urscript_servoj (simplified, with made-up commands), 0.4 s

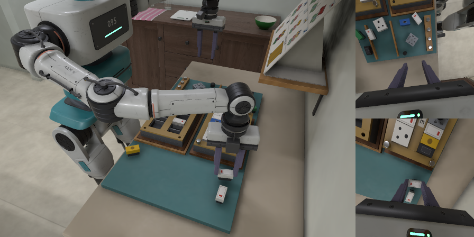R joints 82 18 -78 45 -102 91 102, 627 -200 65, 0 0 -100, 97 26 0, 44. L joints 95 70 -83 117 96 -99 -41, 387 322 160, 0 0 -100, -100 -3 0, 50. Torso joints 352. Base. Camera 683 -689 658, -30 71 -64, 92 39 0
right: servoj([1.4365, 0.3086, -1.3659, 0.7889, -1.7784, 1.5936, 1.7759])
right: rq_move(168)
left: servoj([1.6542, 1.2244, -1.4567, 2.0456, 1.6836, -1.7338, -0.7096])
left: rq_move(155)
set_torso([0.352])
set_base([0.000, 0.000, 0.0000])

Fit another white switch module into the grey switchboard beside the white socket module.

right: servoj([1.4989, 0.4184, -1.3458, 1.2082, -1.6988, 1.7269, 1.4768])
right: rq_move(188)
set_base([0.000, 0.000, 0.0003])
